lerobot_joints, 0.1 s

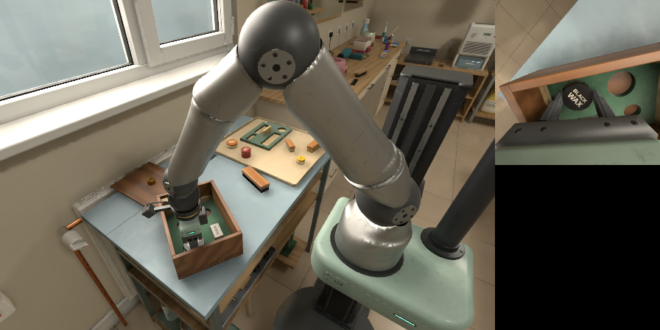R joints 42 35 -24 120 28 31 -49, 240 -388 35, 0 0 -100, -61 -79 0, 56. Torso joints 489. Base. Camera 515 -13 625, -66 -46 -60, -57 82 -1
{"j1.pos": 42.4, "j2.pos": 34.9, "j3.pos": -24.4, "j4.pos": 119.9, "j5.pos": 28.0, "j6.pos": 30.7, "j7.pos": -49.4, "grip.pos": 51, "t1.pos": 489.0, "forward.pos": 0.0, "left.pos": 0.0, "turn_left.pos": 0.0}

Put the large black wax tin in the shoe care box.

{"j1.pos": 42.3, "j2.pos": 34.9, "j3.pos": -24.4, "j4.pos": 119.9, "j5.pos": 28.0, "j6.pos": 30.7, "j7.pos": -49.4, "grip.pos": 60, "t1.pos": 489.0, "forward.pos": -0.2, "left.pos": 0.0, "turn_left.pos": 0.0}
